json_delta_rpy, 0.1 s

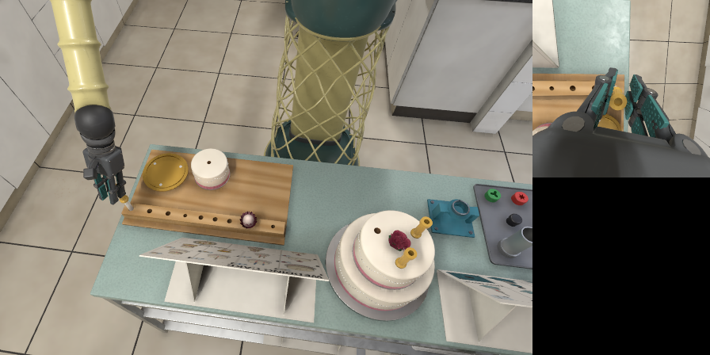R 794 -562 173, 31 -7 -95, -23 -97 0, 24. Camera 1182 -50 991, -53 -10 -84, -18 98 -1

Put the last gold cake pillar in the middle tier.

{"arm": {"position": {"x": 0.7, "y": 4.1, "z": 15.9}, "rotation": {"roll": 0.0, "pitch": 0.0, "yaw": 0.5}, "grip": 0.13}}
